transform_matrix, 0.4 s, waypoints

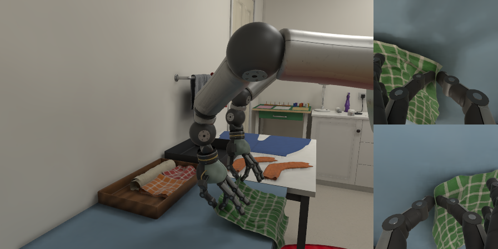R 518 -76 57, -17 18 -97, -98 3 17, 0, tips 0 -10 146, 23 78 145, 0 7 148, -23 78 145. L 522 171 59, -17 -14 -98, 99 0 -17, 0, tips 0 9 146, 23 -78 145, 0 -7 148, -23 -85 143. Camera 283 869 448, 43 -88 -19, -90 -44 0
right matrix: -0.059 -0.984 -0.166 0.518 -0.983 0.029 0.179 -0.076 -0.171 0.174 -0.970 0.057; gripper: 0.000; thumb: 0.000 -0.010 0.146; index: 0.023 0.078 0.145; middle: 0.000 0.007 0.148; ring: -0.023 0.078 0.145
left matrix: -0.028 0.985 -0.168 0.522 0.990 0.004 -0.141 0.171 -0.138 -0.170 -0.976 0.059; gripper: 0.000; thumb: 0.000 0.009 0.146; index: 0.023 -0.078 0.145; middle: 0.000 -0.007 0.148; ring: -0.023 -0.085 0.143

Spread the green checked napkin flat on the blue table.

right matrix: -0.049 -0.987 -0.156 0.530 -0.986 0.023 0.163 -0.077 -0.157 0.162 -0.974 0.053; thumb: 0.000 0.004 0.139; middle: 0.000 -0.015 0.137
left matrix: -0.028 0.986 -0.163 0.533 0.991 0.006 -0.131 0.172 -0.128 -0.165 -0.978 0.054; thumb: 0.000 -0.004 0.139; index: 0.023 -0.079 0.145; middle: 0.000 0.014 0.137; ring: -0.023 -0.088 0.140
